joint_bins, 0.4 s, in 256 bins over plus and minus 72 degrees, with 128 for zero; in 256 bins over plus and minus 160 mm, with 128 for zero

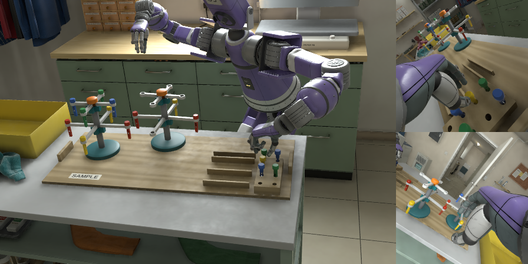R joints 150 108 -77 127 120 -69 -9, 354 -323 305, 31 22 -93, 76 53 38, 46, tips 15 16 124, 24 77 125, 6 77 125, -10 40 66. L joints 133 79 -107 77 139 -82 -84, 453 404 110, -1 -16 -99, -23 96 -15, 27, tips 15 -26 124, 23 -68 125, 7 -68 126, -10 -40 66. Torso joints 381. Base. Camera 1511 1238 934, -59 -65 -48, -70 71 -9

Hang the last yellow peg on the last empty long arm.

128 128 128 128 128 128 128 121 128 128 128 128 128 128 128 128 128 128 128 128 126 127 128 127 128 129 126 73 128 128 128 128 128 128 128 128 128 128 128 128 128 128 128 128
